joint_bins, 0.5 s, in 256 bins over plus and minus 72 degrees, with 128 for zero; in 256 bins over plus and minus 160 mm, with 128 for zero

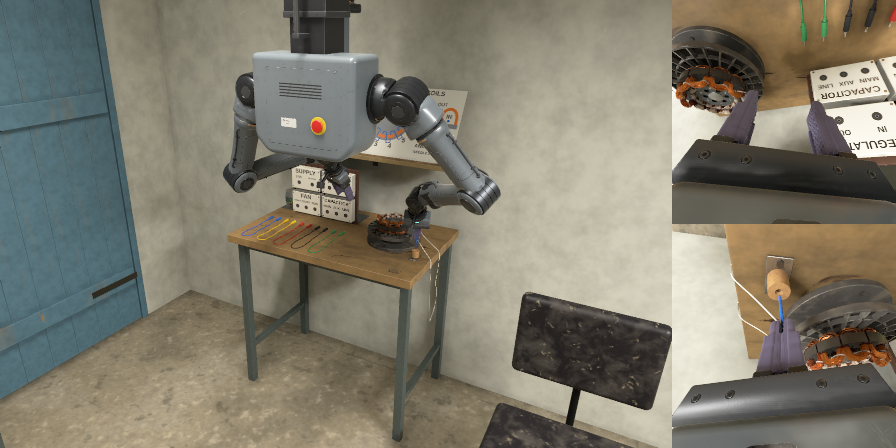R joints 22 37 -60 96 -23 -48 69, 470 -137 93, 47 16 -87, -33 94 0, 3. L joints 3 25 -19 112 -50 -69 55, 473 178 203, 49 -8 -87, 36 92 12, 60. Torso joints 595. Base. Camera -1244 -782 869, 80 47 -37, 50 -86 0

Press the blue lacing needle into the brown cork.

129 126 123 121 134 132 125 0 128 128 128 128 128 128 128 162 128 128 128 128
